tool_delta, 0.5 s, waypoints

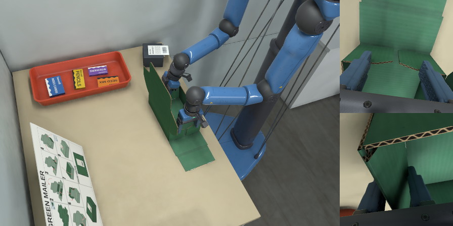R 69 1177 991, -30 94 -14, 40 -1 -92, 36. L 176 1126 766, 0 100 0, -92 0 -39, 78. Base. Camera 1996, 7 80 60, 100 -8 0

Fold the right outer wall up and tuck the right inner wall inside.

R500496509500496498473 L500499509501501500501 B500500500
